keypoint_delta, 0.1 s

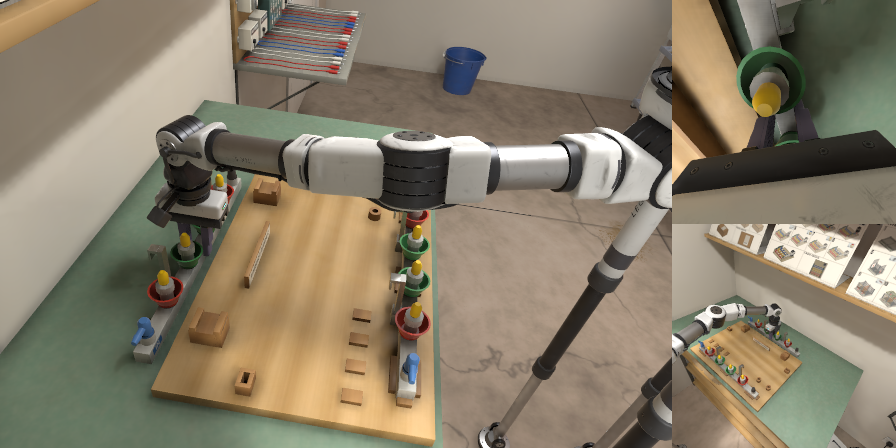R -201 624 655, 0 100 0, -99 0 14, 26. Base. Camera 652, 6 64 77, 100 -9 0

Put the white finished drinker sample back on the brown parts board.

R500490500484499502516499498
